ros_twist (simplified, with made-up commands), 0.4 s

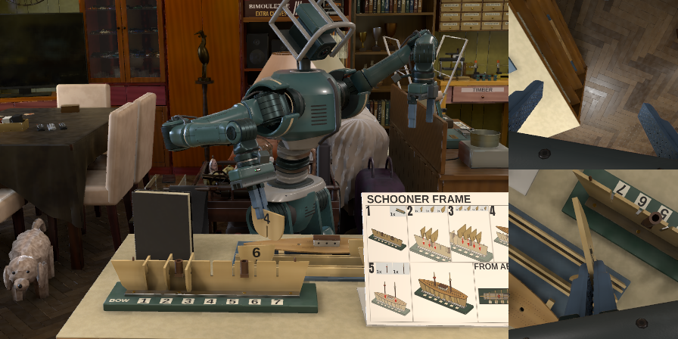R 328 -593 180, 34 -5 -94, -16 -99 -1, 4. L 405 101 318, 0 0 -100, 0 100 0, 110. Base. Camera 1262 -1717 667, -63 74 -25, 76 65 -2

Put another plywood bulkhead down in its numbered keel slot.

right_twist: {linear: {x: -0.035, y: -0.133, z: 0.010}, angular: {x: 0.00, y: 0.01, z: -0.72}}
right_gripper: {position: 0.000}
left_twist: {linear: {x: 0.000, y: 0.000, z: 0.000}, angular: {x: 0.00, y: 0.00, z: 0.00}}
left_gripper: {position: 0.110}
cmd_vel: {linear: {x: 0.000, y: 0.000}, angular: {z: 0.000}}
